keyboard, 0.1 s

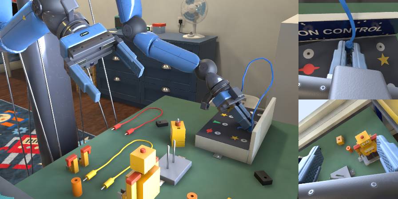R -61 152 469, 65 57 -50, -73 26 -63, 94. L 311 376 727, 52 61 -59, -75 1 -66, 12. Base. Camera 444, 0 38 93, 100 0 0

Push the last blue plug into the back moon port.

L> r1 z18
